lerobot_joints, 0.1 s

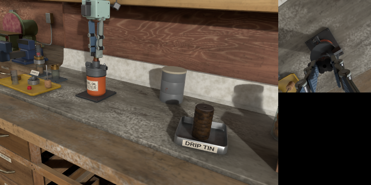R joints -31 48 4 60 -3 72 26, 558 348 180, -1 0 -100, 15 -99 0, 30. Torso joints 410. Base. Camera 197 -452 342, 55 76 -35, 82 -57 6
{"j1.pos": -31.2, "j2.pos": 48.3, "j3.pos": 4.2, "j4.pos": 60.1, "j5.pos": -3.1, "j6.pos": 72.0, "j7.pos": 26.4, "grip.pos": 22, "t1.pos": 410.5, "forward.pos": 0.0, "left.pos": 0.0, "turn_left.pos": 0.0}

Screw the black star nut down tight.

{"j1.pos": -31.4, "j2.pos": 48.1, "j3.pos": 3.8, "j4.pos": 60.3, "j5.pos": -2.8, "j6.pos": 71.9, "j7.pos": 28.2, "grip.pos": 40, "t1.pos": 410.5, "forward.pos": 0.0, "left.pos": 0.0, "turn_left.pos": 0.0}
